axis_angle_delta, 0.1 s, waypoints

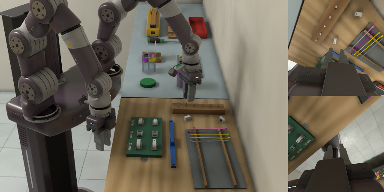R 307 -167 117, 0 0 -100, 0 -100 0, 24. L 401 270 116, 0 0 -100, 84 -54 0, 24. Base. Camera 1016 -1020 920, -47 73 -49, 84 54 0

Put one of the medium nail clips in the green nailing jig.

right position: -0.1 -0.1 0.0; rotation: -0.63 0.78 -0.08 0.3
left position: -0.1 -0.1 0.1
base: 0.0 0.0 0.0
